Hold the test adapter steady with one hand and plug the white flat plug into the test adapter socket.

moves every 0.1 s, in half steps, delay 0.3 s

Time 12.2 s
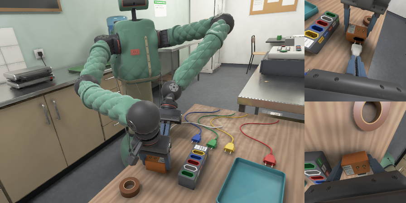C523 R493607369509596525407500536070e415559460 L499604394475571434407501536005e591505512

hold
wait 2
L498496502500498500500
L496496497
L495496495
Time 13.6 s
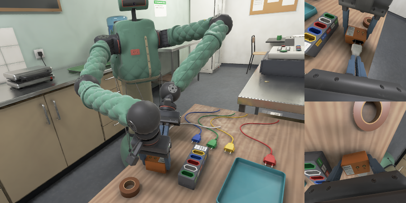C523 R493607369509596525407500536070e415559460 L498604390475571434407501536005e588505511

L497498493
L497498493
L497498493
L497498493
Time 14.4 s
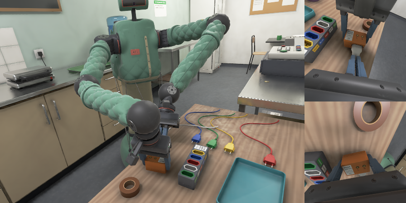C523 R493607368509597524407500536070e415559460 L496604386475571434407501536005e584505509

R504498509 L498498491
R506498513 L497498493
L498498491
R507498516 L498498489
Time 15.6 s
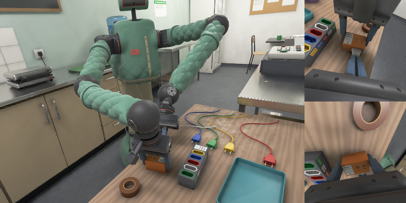C523 R493607369509597524407500536070e415559460 L495604384475571434407501536005e582506508

R500498502500500498500 L502498509500498500500
L504498511
R500498502500500500500
hold
hold
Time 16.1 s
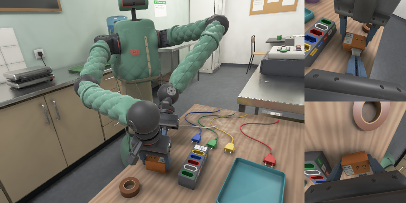C523 R493607369510596524407500536070e415559460 L495604384475570433406500535005e583506508

R500498502 L501500504
R499498504 L502500502
R501498506 L500500500
L500498498
hold
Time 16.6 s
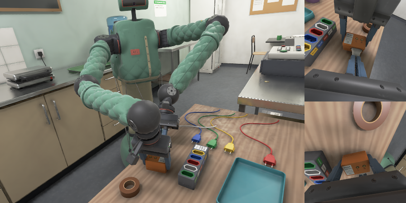C523 R493607369509597524407500536070e415559460 L495604384475570433406500535005e583506508

R503498507
R503498507 L502498502
R501498504500500500524 L503498505498500500518
hold
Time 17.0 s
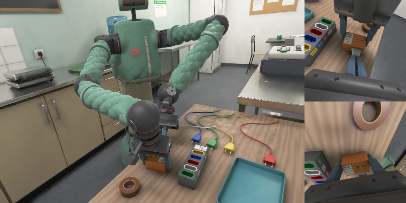C523 R493607369509597524407500536070e415559460 L495604384475571434406500535005e582506508

hold
hold
hold
hold
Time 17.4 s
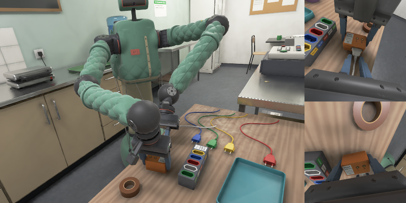C523 R493607369509597524407500536093e415559460 L496604384475571434406501535023e583506508

R501492504 L501496506
R500478502 L504488513
R500462500 L506476520e496490499
R500442500 L509464526
R500428502 L512454533500500500518
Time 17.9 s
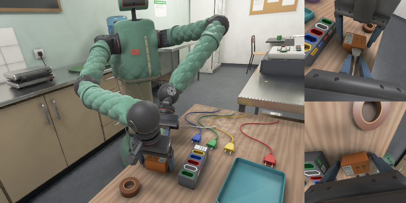C523 R493607369509597524407500536094e415559460 L496603385475571433406501535023e584506509

R498412500 L514446541
R498402498 L516442546500500500535e521468518
R498406498 L516444542e515464517
R498416498 L513450539502500500512
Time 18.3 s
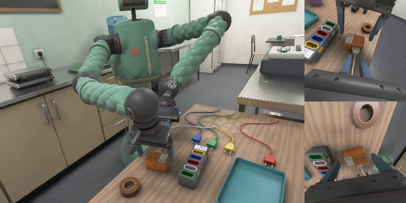C523 R493594368509597524407500536094e414552459 L498595390476570433406501535027e590498513

R498434498 L510460532
R498446500 L509466526
R500468502 L507480516
R501488504 L500494508
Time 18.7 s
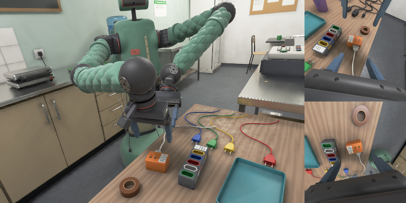C523 R492575367509597524407500536094e416542457 L501584398476571434406501535070e595490518

hold
hold
hold
L501496504
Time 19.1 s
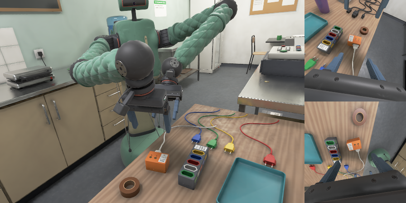C523 R492570366509597524407500536094e416540457 L502581401476571434406501535070e596488520

R503496507
R503494507 L501496504
R501494506
R501494506
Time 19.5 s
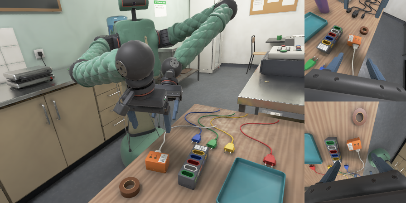C523 R492570367509597524407500536094e416540457 L502581401476571434406501535070e597488520

hold
hold
hold
hold
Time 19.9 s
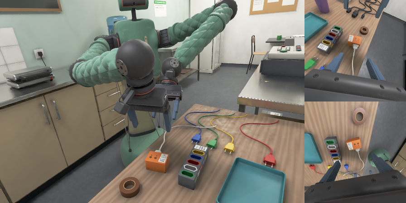C523 R492570367509597524407500536094e416540457 L502581401476571434406501535070e597488520

hold
hold
hold
hold
